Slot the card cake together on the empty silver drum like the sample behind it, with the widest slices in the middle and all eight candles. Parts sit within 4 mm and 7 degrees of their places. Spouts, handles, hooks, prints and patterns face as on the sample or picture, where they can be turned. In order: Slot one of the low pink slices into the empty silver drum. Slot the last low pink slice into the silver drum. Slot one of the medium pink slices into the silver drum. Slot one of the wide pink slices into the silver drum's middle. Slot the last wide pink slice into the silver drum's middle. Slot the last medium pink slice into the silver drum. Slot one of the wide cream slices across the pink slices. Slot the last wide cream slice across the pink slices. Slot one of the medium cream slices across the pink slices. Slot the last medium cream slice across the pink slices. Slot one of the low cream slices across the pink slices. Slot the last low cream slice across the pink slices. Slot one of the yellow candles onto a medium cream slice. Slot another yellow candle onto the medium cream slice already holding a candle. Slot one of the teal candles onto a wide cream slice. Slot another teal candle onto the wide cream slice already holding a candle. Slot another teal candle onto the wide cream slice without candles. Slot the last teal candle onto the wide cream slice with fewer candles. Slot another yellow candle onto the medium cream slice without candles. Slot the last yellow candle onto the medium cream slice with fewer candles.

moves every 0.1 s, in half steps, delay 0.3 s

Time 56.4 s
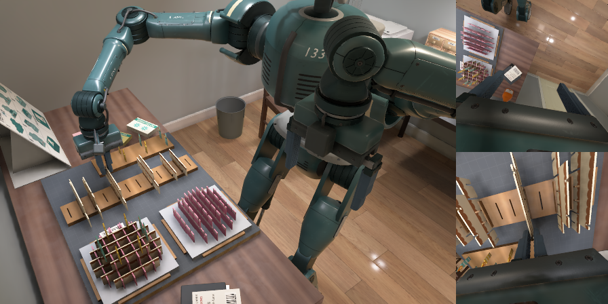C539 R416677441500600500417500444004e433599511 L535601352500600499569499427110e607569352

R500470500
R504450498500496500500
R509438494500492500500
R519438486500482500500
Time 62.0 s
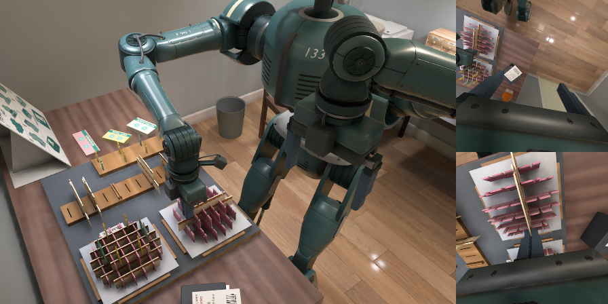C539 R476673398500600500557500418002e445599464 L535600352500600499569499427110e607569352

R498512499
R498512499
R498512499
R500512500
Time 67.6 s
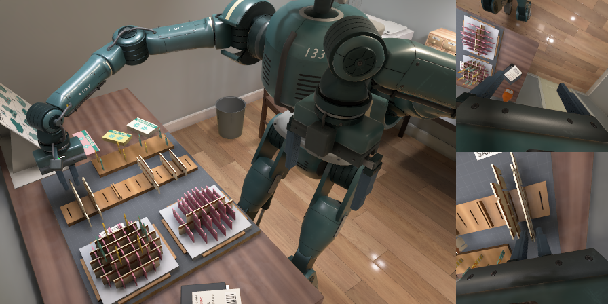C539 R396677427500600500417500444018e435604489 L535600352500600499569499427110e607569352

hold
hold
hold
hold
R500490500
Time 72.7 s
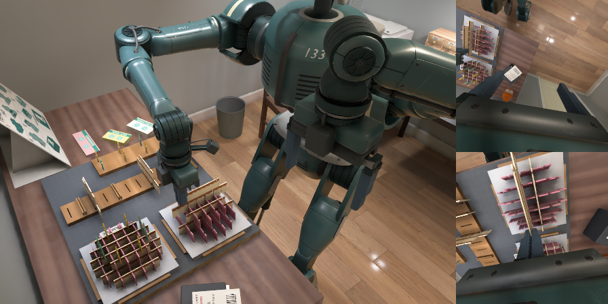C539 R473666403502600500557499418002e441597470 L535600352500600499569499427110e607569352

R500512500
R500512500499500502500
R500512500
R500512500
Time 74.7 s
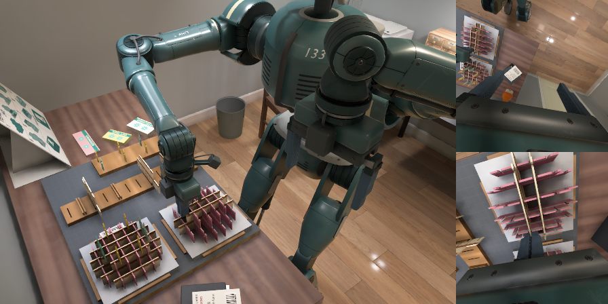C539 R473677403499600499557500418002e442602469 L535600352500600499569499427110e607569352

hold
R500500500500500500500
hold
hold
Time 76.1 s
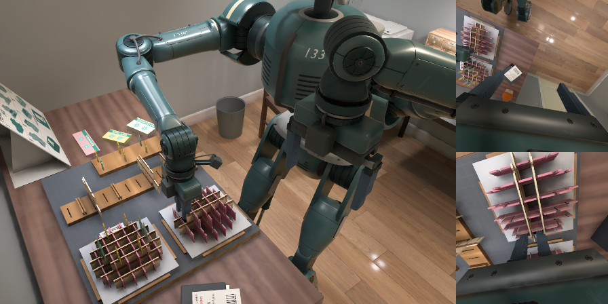C539 R473677403498600498557500418018e442602469 L535600352500600499569499427110e607569352

R492436512500512500500
R483448522500526500500
R474466536500534500500
R468482546502538501500
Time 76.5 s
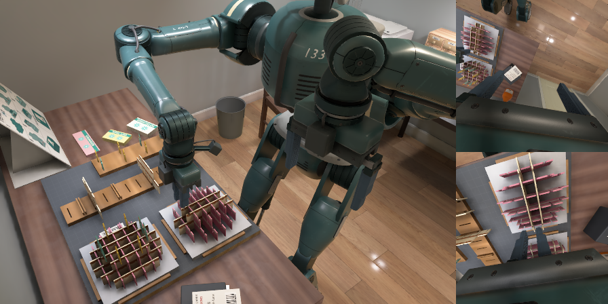C539 R472665403497600498556500417018e441597470 L535600352500600499569499427110e607569352

R466494549502538501500
R464498551500536500500
R464498551500536500500
R463498550502538501500
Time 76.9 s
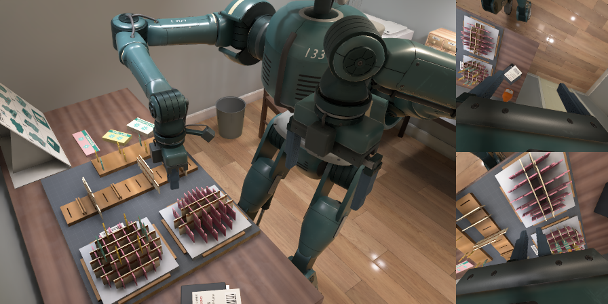C539 R466658411496600499533500405018e438592478 L535600352500600499569499427110e607569352

R463500550502538501500e491492554
R466500549500536500500
R466498549500536500500
R464498551501536503500
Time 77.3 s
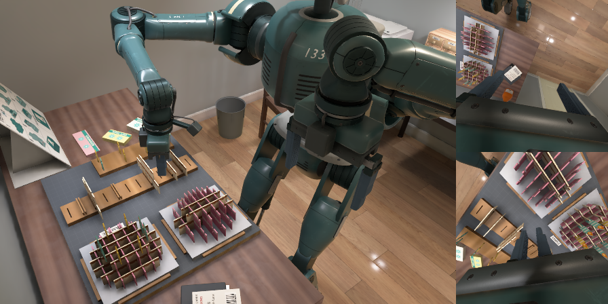C539 R458658422496600500505501400018e435592491 L535600352500600499569499427110e607569352

R464500551501536503500
R466500549502536501500
R464498551502538501500
R464498551500538500500
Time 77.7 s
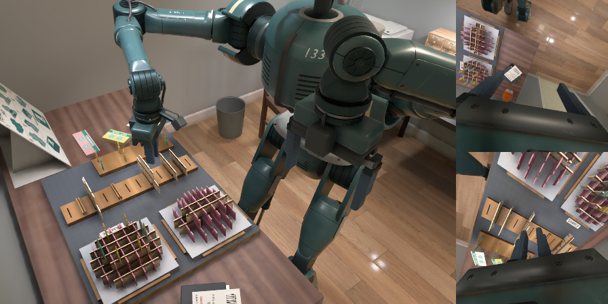C539 R451658433495600501478500403018e433591503 L535600352500600499569499427110e607569352

R464500551500536500500
R466502549500536500500
R470516542502536501500
R476532537502538501500
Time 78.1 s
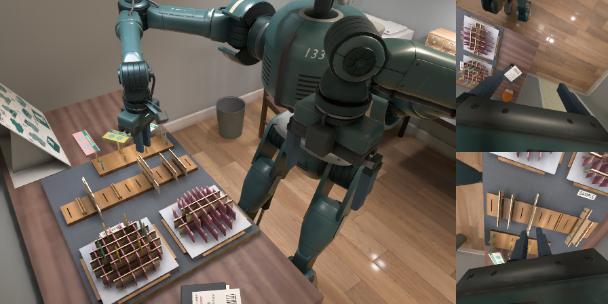C539 R443657444496600503451500413018e434592515 L535600352500600499569499427110e607569352

R484546525502538501500e503508517
R488554514500536500500
R494556506499526502500
R499552502499518502500
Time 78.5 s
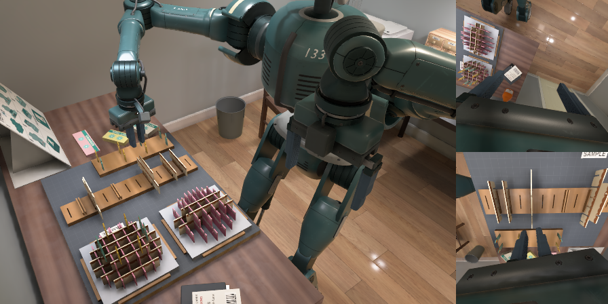C539 R437662453496600505429501430018e436595524 L535601352500600499569499427110e607569352

R500544500
R500534500500502500500
R501520498
hold
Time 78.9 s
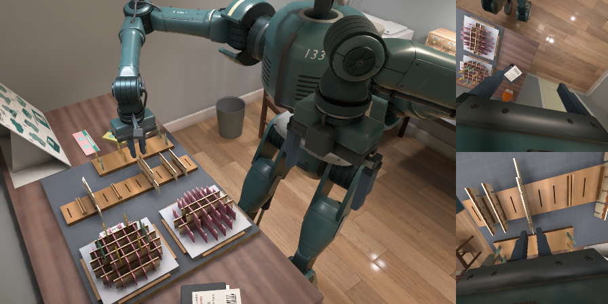C539 R436674455497600505417500444018e436598524 L535600352500600499569499427110e607569352

R500500500
hold
R500500500500500500482
hold
R500500500
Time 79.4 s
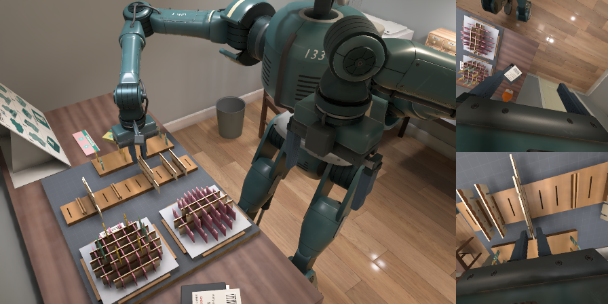C539 R436677455497600505417500444018e435600523 L535600352500600499569499427110e607569352

hold
R500498500
R500486500
R500468500
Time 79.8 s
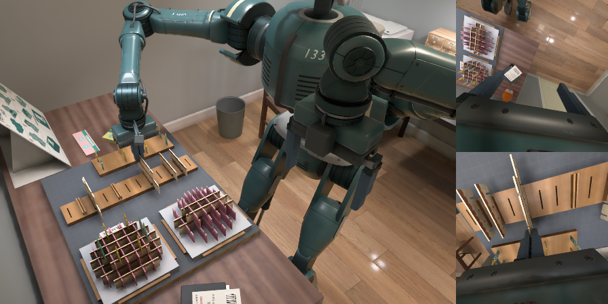C539 R436677454497600505417500444002e435600523 L535600352500600499569499427110e607569352

R502448497500496500500
R507436490500490500500
R516438479502480501500
R524448468502468501500
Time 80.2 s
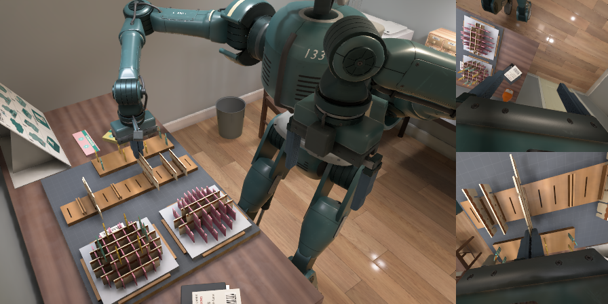C539 R436673454496600505417500444002e436599524 L535600352500600499569499427110e607569352

R531460456501462498500e492476457
R536472449501462498500
R538484446500460500500
R539490444498460499500
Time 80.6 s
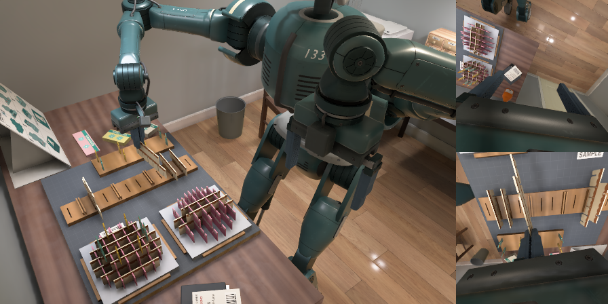C539 R440660449495600505429500430002e435594521 L535600352500600499569499427110e607569352

R539494444498462499500
R539498444500462500500
R540500442500462500500
R540500442498462499500
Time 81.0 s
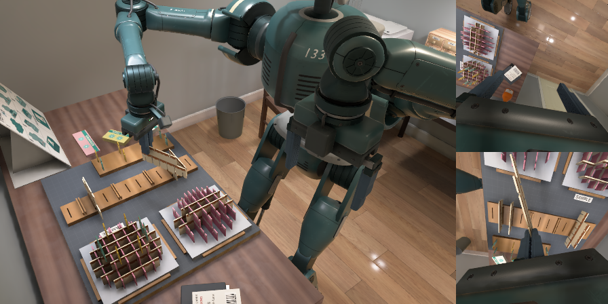C539 R448656437495600503453500412002e434591509 L535601352500600499569499427110e607569352

R540498442498462499500
R541498445500460500500e511490440
R541498445500460500500
R539498444500462500500
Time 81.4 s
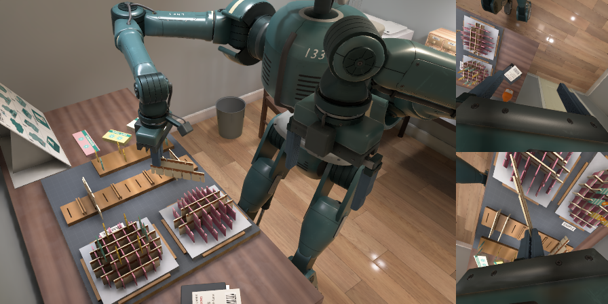C539 R457656425494600502480500402002e434591496 L535601352500600499569499427110e607569352

R540500442500462500500
R539500444500462500500
R541500445498462499500
R541502445498462499500
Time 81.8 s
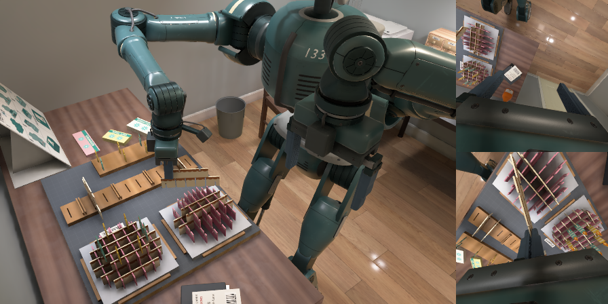C539 R466656413494600500509501400002e437590482 L535600352500600499569499427110e607569352

R541508445500462500500
R538512446500462500500
R529518459498470499500
R518524476498478499500
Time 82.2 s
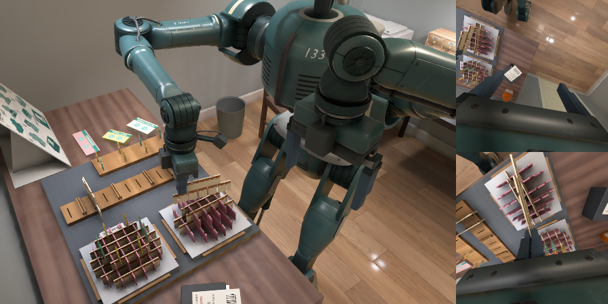C539 R474656401494600498538500407002e442591469 L535600352500600499569499427110e607569352

R507518490500488500500
hold
hold
hold
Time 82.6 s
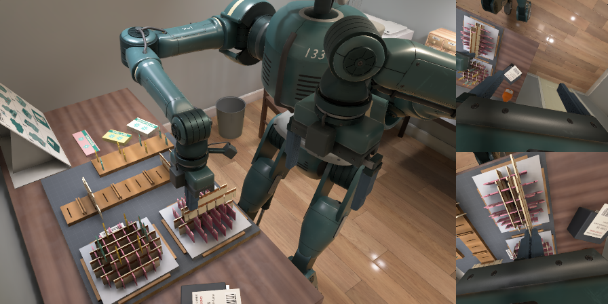C539 R480661393495600497556500417002e447594461 L535600352500600499569499427110e607569352

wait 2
R500504500
R500508500499500502500
R500510500
R500510500
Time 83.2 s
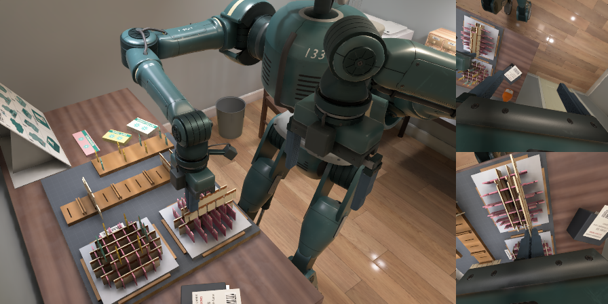C539 R480661393495600497556500417002e447594460 L535600352500600499569499427110e607569352

R500510500
R500510500
R500510500
R500510500
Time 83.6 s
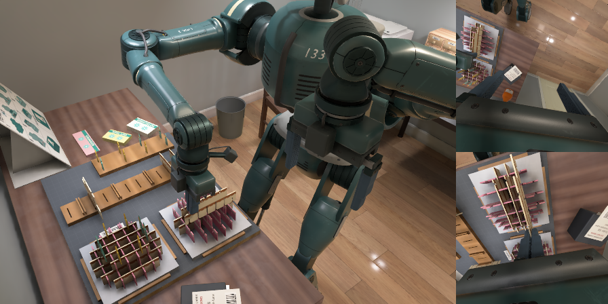C539 R480663393494600496556500417002e447595460 L535600352500600499569499427110e607569352

R500512500
R500514500
R500512500
R500512500
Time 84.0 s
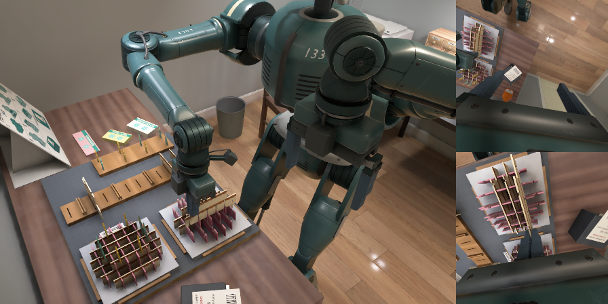C539 R480665393495600496556500417002e447596460 L535600352500600499569499427110e607569352

R498512499
R498512499
R500512500
R500512500
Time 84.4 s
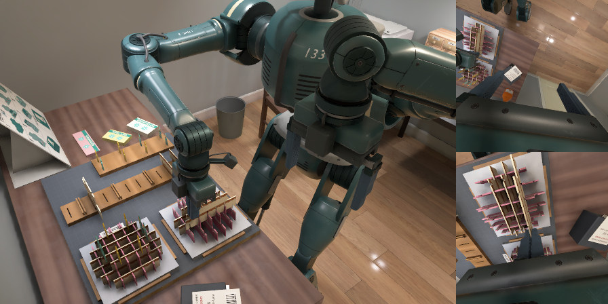C539 R480667393495600497556500417002e447598460 L535600352500600499569499427110e607569352

R500512500
R500512500
R500512500
R500512500
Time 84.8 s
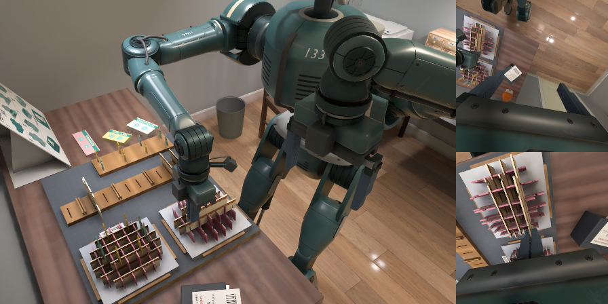C539 R480670393495600496556500417002e447599459 L535600352500600499569499427110e607569352

R500512500
R500512500497500501500
R498512499
R498512499
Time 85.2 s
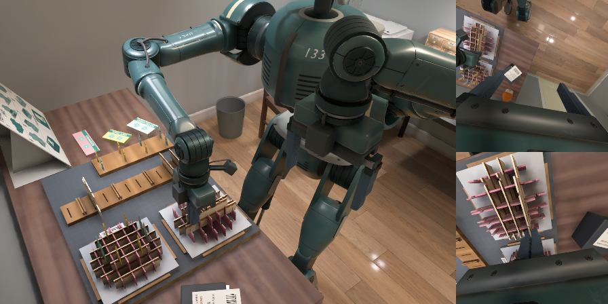C539 R480672393495600497556500417002e448600459 L535600352500600499569499427110e607569352

R498512499
R500512500
R500512500499500502500
R500512500
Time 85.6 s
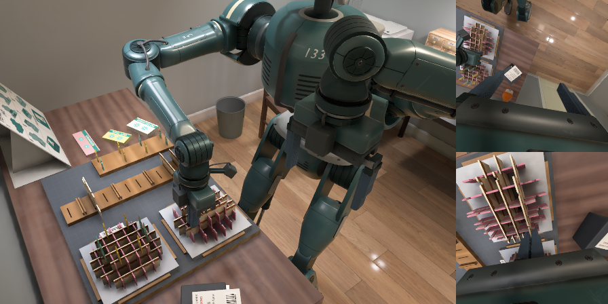C539 R480674393495600496556499417002e448602460 L535600352500600499569499427110e607569352

R500512500
R500512500
R498508499498500503500
hold
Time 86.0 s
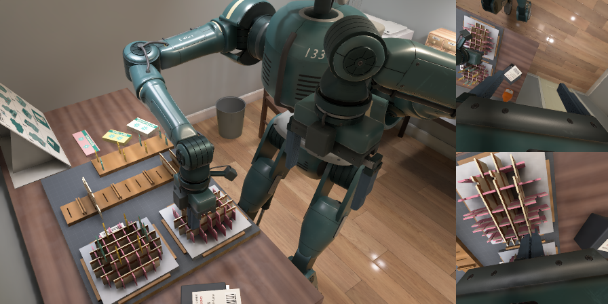C539 R480677393494600495556499417002e448603459 L535600352500600499569499427110e607569352

R500506500497500505500
hold
hold
R500500500500500500500
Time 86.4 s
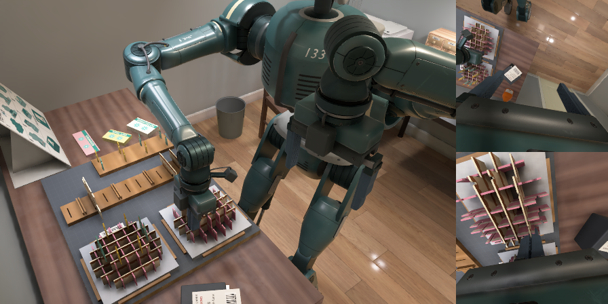C539 R480677393493600495556499417002e448603459 L535600352500600499569499427110e607569352

hold
hold
hold
R500500500500500500516
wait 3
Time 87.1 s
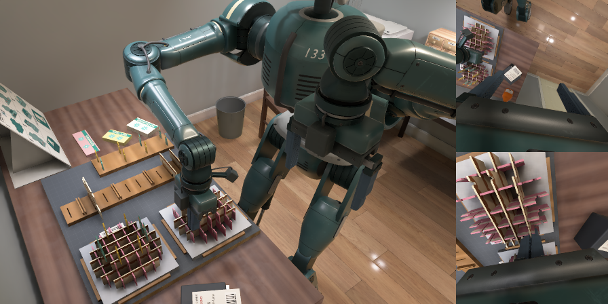C539 R480677393492599494556499417002e448603459 L535600352500600499569499427110e607569352

hold
R500488500
R498472499499500502500
R497450501
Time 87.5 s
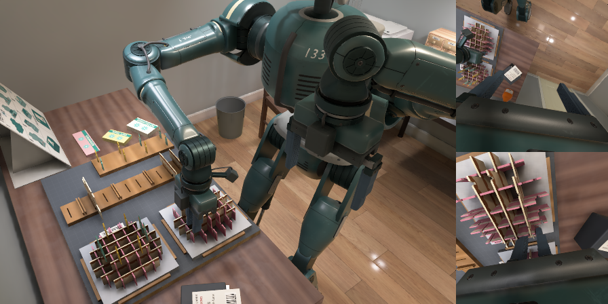C539 R480677393492599494556499417018e448603459 L535600352500600499569499427110e607569352

R499430502
R488424507500510500500
R475430512500524500500
R457452522501532498500
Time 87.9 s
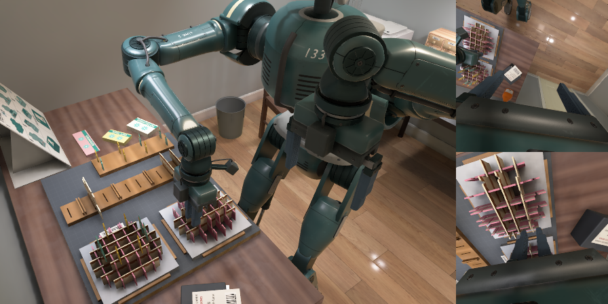C539 R480669393491599493556499417018e447599460 L535600352500600499569499427110e607569352

R440476530501534498500
R429492535501536498500
R425498537500538500500
R423498538500538500500
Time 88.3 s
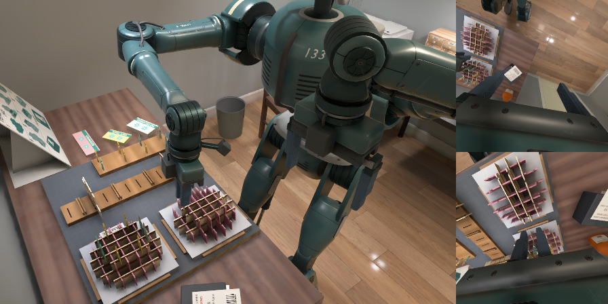C539 R473657396491599495540499409018e445592465 L535600352500600499569499427110e607569352

R422498540500538500500
R422500540500538500500
R424500539501538498500
R424498539499538497500
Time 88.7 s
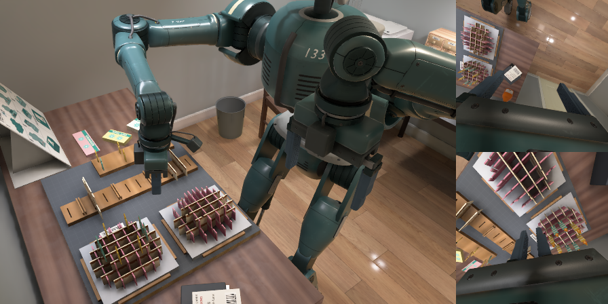C539 R456656404490600498513499401018e439592475 L535600352500600499569499427110e607569352

R424498539498538499500
R423498538500538500500e493492536
R423500538501536498500e495494530
R424498536500536500500
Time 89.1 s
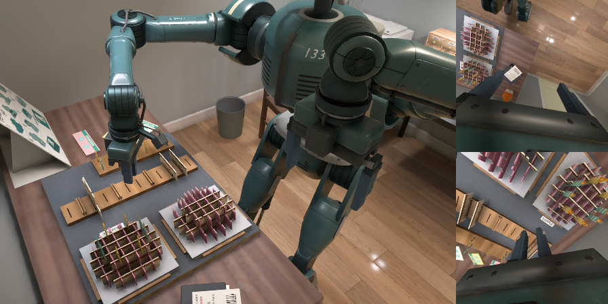C539 R439655413491600500484499401018e436592486 L535601352500600499569499427110e607569352

R424500539500538500500
R424498539500538500500
R425498537501538498500
R432508534501536498500
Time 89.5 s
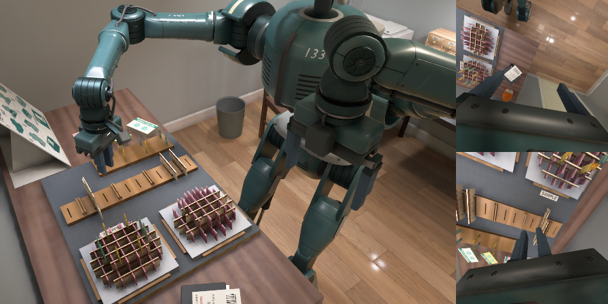C539 R423655421492600503458499409018e434592494 L535600352500600499569499427110e607569352

R443522529500532500500
R458546520500532500500
R475568512500534500500
R488574504500530500500
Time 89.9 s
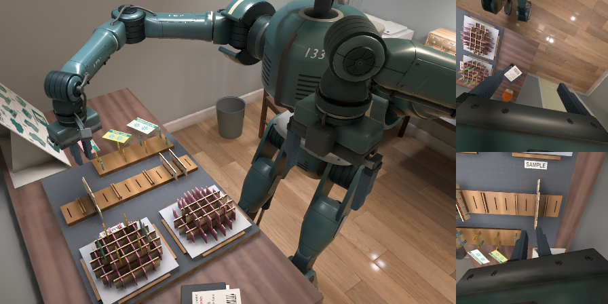C539 R407656429495600505434500425018e434593498 L535600352500600499569499427110e607569352

R494566501500520500500
R500552500499510502500
R500540500
R500522500
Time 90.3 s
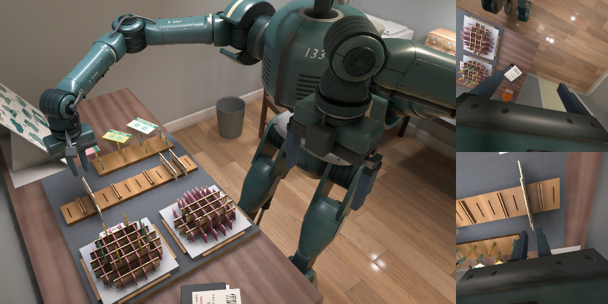C539 R402670432496600506419501442018e433599496 L535600352500600499569499427110e607569352

R500508500
hold
hold
R500500500500500500482
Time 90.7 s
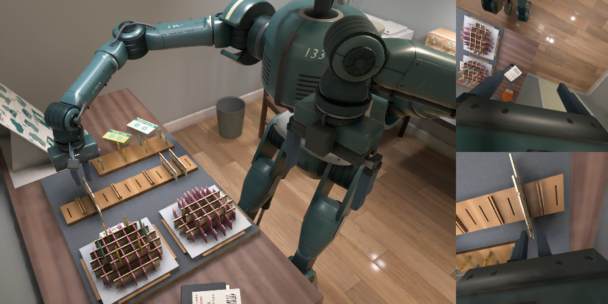C539 R402677432496600506417500444018e434603495 L535600352500600499569499427110e607569352

hold
hold
hold
hold
R500488500
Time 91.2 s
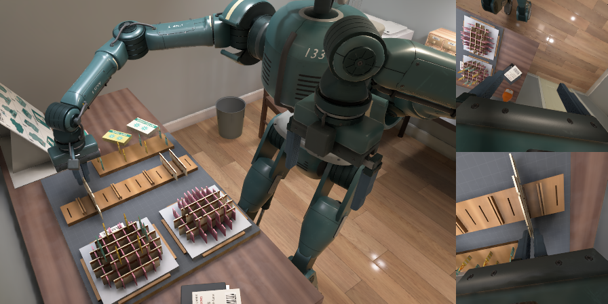C539 R402677432496600506417500444004e434603495 L535600352500600499569499427110e607569352

R500472500
R506452499500498500500
R512440496500494500500
R524442492501482498500
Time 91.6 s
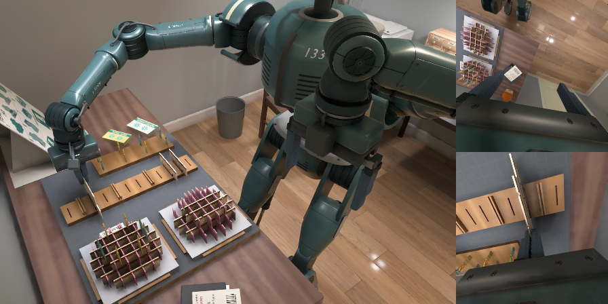C539 R402677432496600506417500444002e434603496 L535601352500600499569499427110e607569352

R536452488501470498500
R547466483500462500500e501474503
R554478480500460500500e502478501
R558484481500460500500e500490500
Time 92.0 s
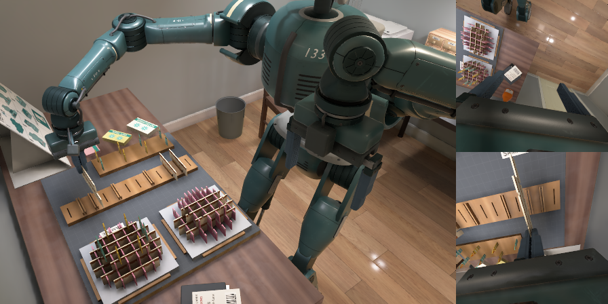C539 R405665431496600505421500439002e433598497 L535600352500600499569499427110e607569352

R558490481500462500500e500496493
R559496479501462498500
R559500479501462498500
R560496477500462500500
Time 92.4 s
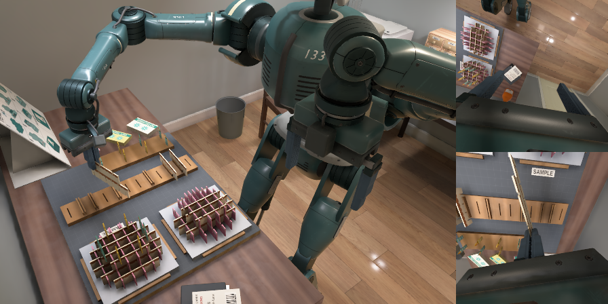C539 R416659427494600504442500418002e433594498 L535600352500600499569499427110e607569352

R559498479500462500500
R559498479498460499500
R559500479498460499500
R559500479500462500500
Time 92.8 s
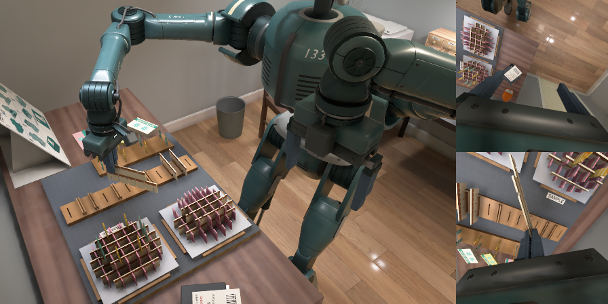C539 R429659422493600502468500405002e434594495 L535601352500600499569499427110e607569352

R559500479501462498500
R559500479501462498500
R559500479500462500500
R559500479500462500500
